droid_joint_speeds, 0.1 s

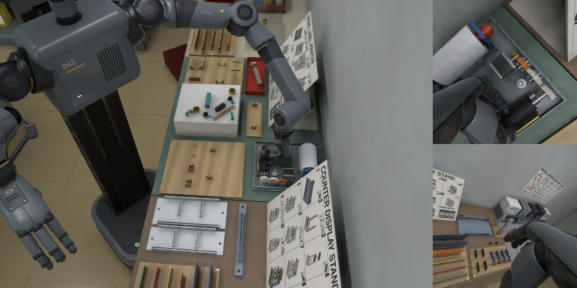R joints 34 71 0 122 69 -98 39, 539 -319 476, 0 0 -100, 100 0 0, 96, tips 17 -13 122, 29 106 123, 6 107 125, -18 107 121. L joints 50 71 -82 69 -79 59 -133, 486 354 49, -50 -46 -73, -53 -51 68, 17, tips 17 -29 123, 25 -62 124, 6 -62 125, -14 -42 57. Torso joints 735. Base. Camera 1017 -272 1125, -50 39 -77, 65 76 -5

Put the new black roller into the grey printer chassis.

[0.00, 0.00, 0.00, -0.01, 0.00, 0.00, 0.00, 0.00, 0.000, 0.000, 0.000, 0.000, 0.000, 0.000, 0.000, 0.000, 0.000, 0.000, 0.000, 0.000, -0.03, -0.08, -0.01, -0.10, 0.00, -0.04, -0.03, 0.98, 0.000, 0.000, 0.000, 0.000, 0.000, 0.000, 0.000, 0.000, 0.000, 0.000, 0.000, 0.000, 0.000, 0.000, 0.000, 0.00]
